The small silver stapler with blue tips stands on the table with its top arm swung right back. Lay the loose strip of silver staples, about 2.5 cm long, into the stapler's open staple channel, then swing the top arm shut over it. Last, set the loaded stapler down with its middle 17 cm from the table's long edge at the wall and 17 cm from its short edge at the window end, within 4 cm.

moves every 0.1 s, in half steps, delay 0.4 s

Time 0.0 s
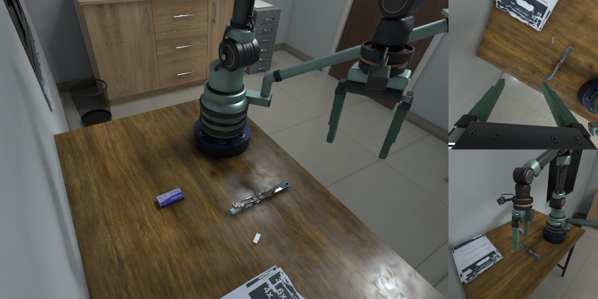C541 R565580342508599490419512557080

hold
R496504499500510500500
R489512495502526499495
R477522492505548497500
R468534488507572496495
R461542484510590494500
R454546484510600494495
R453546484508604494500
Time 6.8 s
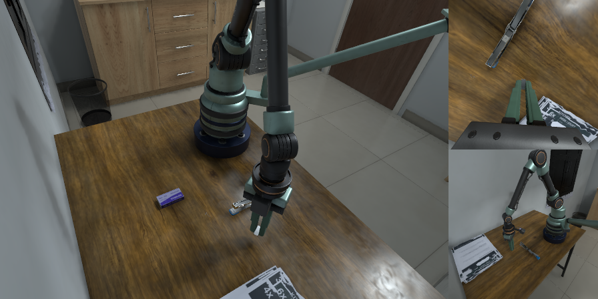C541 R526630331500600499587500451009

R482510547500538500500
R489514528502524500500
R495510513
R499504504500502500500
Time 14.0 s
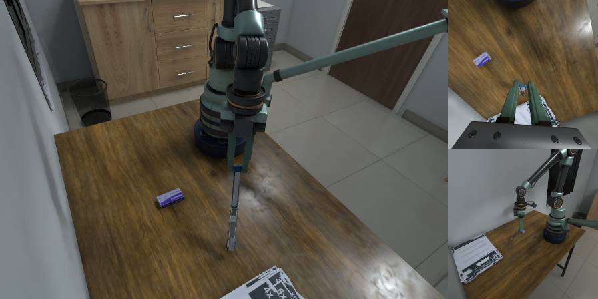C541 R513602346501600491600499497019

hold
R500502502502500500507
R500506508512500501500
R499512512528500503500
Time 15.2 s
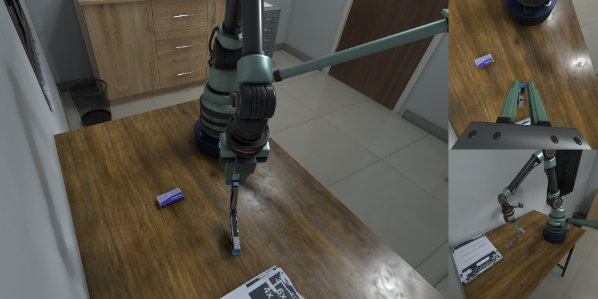C541 R512609344497595532600500509018

R500500500
hold
R501500496498500500509
R502504484486500499500
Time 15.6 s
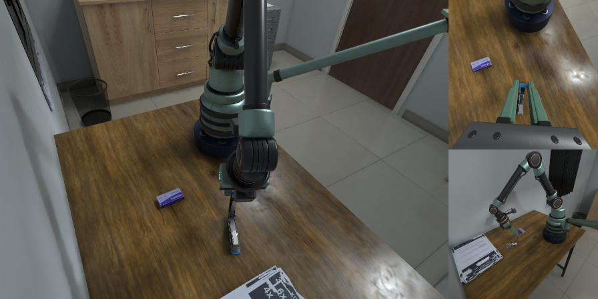C541 R512615343496588547600500509018

R502508468471500499500
R503516455459500498509
R504524450452500496509
R504532453450500496509
R505536456450500496500
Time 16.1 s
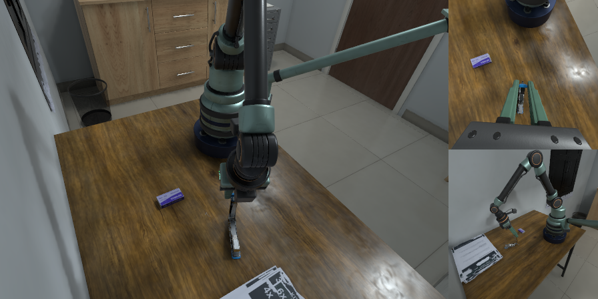C541 R512615340496592540600500509018

R504540460450500496500
R503542464450500496500
R502536474455500497500
R501528482466500497500
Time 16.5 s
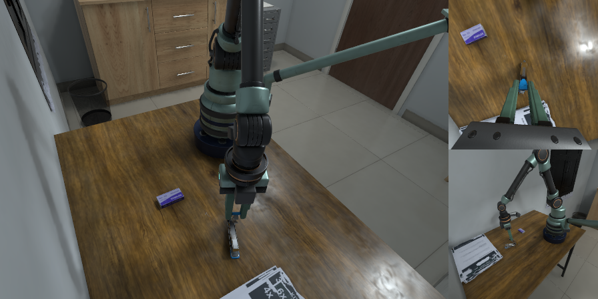C541 R513621330500600505600500509019

R501516490480500499500
hold
R500500498
hold
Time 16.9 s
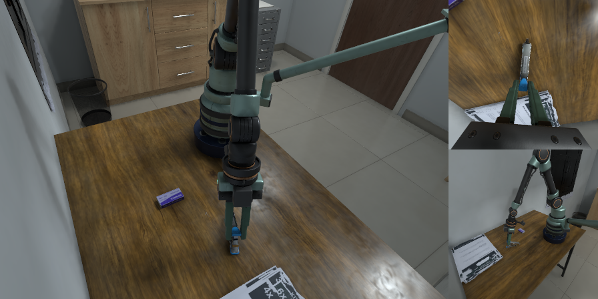C541 R514628324502597475600500509019

hold
hold
R500500500500500500506
R500496500
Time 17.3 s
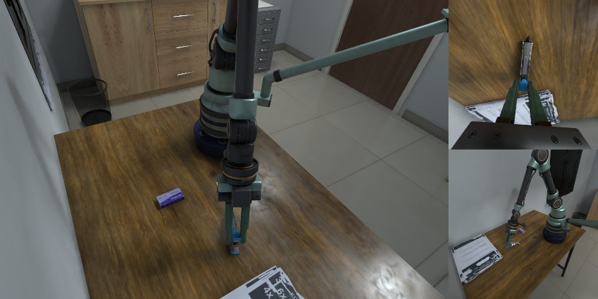C541 R514630323503594466600500509018

R500482500
R498468501500502500500
R480454505500506500500
R458450510502512500500
R426466516502524500500
R398486520502532500500
